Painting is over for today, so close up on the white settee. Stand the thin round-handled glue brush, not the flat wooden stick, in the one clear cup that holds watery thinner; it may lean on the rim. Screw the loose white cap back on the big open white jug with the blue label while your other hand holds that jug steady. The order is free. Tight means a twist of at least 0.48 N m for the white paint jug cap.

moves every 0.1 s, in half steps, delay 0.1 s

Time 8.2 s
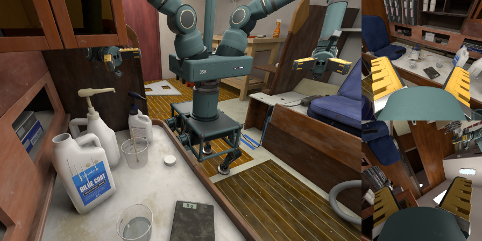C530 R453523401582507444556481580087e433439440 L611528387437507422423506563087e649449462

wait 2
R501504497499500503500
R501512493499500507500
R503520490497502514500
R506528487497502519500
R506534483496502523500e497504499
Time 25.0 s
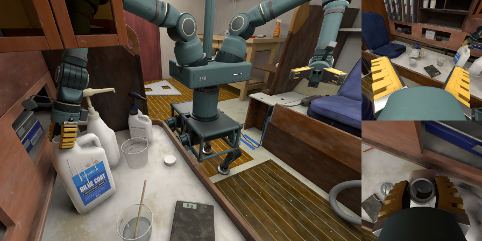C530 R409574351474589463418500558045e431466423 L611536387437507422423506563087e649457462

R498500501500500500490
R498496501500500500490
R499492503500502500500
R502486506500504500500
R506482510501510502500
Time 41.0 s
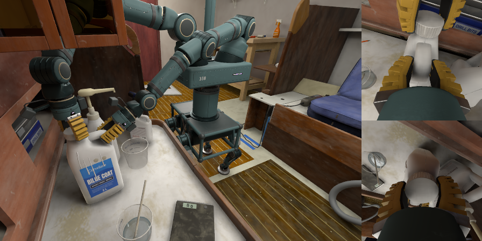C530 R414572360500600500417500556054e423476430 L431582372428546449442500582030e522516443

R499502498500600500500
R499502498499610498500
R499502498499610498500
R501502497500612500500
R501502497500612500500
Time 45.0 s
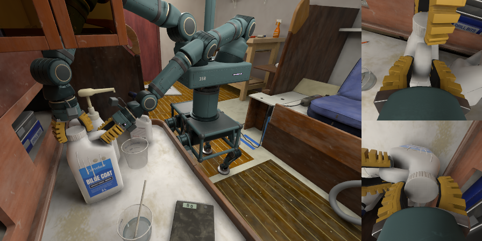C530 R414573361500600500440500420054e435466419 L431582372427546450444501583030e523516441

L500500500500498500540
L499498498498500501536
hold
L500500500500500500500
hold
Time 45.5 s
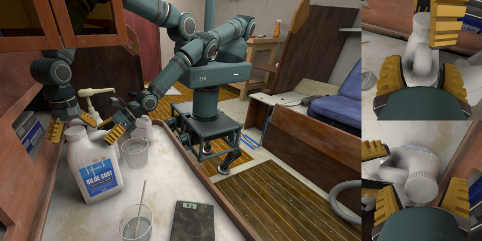C530 R414573361500600500440500420081e435466418 L431583372427546450444501583067e523516442

hold
hold
R500498500 L499498503
R500490496500504500500 L504494509502498499500
R500482496500506500500e497492510 L516488513502496499500
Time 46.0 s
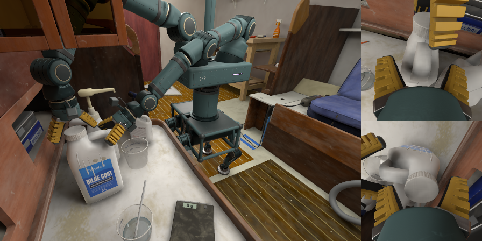C530 R414573361500600500440500420081e435466419 L431582372427546450444501583080e523515442

R500470504499504503500e495480519 L530482516
R498460516498502505500 L541480520
R499452529495500509500 L552478522
R499448541493500514500 L559480519
R497448553492500518500 L562484514
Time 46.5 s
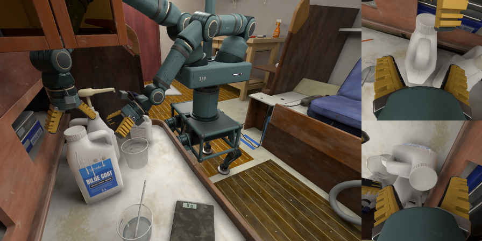C530 R414564364496600498438496422081e436458423 L440578377428546449442500582080e523496440

R497450557491500521500 L558488509
R499452556493500520500 L545492506500500500500
R499458550494500517500 L529496503
R497470536494500513500 L513498501
R498480522497500508500
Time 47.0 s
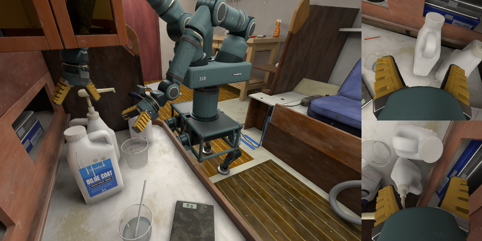C530 R414551379478597491440479423081e446439432 L453575380428546449442500582080e528485437

R498490512
hold
hold
hold
hold
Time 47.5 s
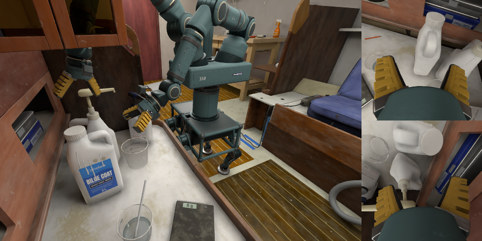C530 R413548382475596489441476423081e448435434 L454575380428546449442500582080e528485437

hold
hold
hold
hold
hold
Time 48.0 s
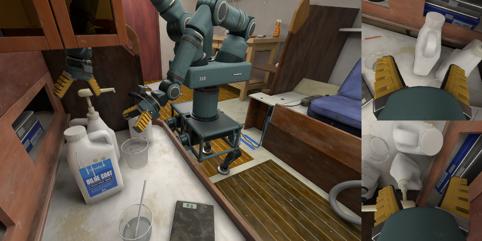C530 R413548381475596489441476423081e448435434 L454575380428546449442500582080e528485437

done
